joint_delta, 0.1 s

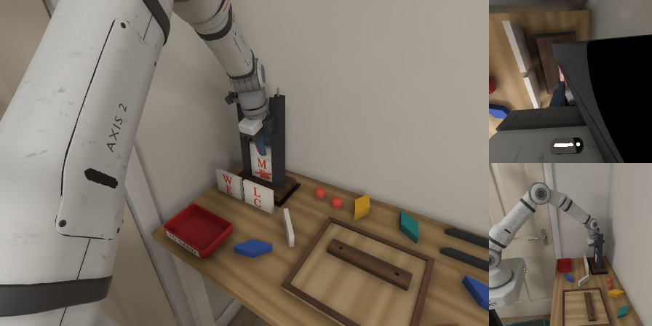R joints -16 44 87 -9 36 -61, 697 162 139, 24 -3 -97, 97 -10 24, 21. Torso joints 536. Base. Camera 113 -180 526, 68 49 -54, 54 -84 -8

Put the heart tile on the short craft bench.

R500500500498495502498 B500500500
